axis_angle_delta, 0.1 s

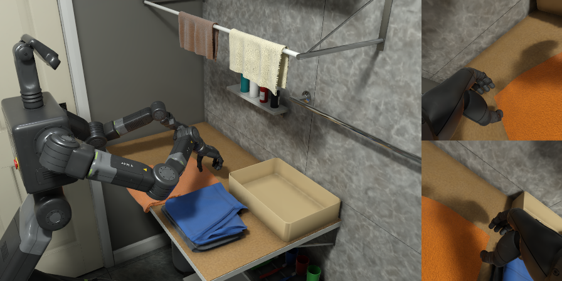R 616 -67 889, 0 10 -99, 100 -2 0, 51, tips 15 14 124, 21 80 125, 4 80 125, -13 80 122, -27 82 109. L 620 162 890, 0 -4 -100, -100 2 -1, 50, tips 15 -14 125, 21 -79 126, 4 -80 126, -12 -80 121, -28 -82 109. Base. Camera -148 -1363 1806, 46 76 -46, 85 -52 -1

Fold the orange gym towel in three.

right position: 0.4 0.0 -0.2; rotation: 0.09 0.99 0.05 0.2; gripper: 5.1; thumb: 0.0 0.0 0.0; index: 0.0 0.0 -0.1; middle: 0.0 0.0 0.0; ring: 0.0 0.0 0.0; little: 0.0 0.0 0.1
left position: 0.4 0.0 -0.3; rotation: 0.02 1.00 -0.03 0.2; gripper: 5.1; thumb: 0.0 0.0 0.0; index: 0.0 0.0 0.0; middle: 0.0 0.0 0.0; ring: 0.0 0.0 0.0; little: 0.0 0.0 0.0
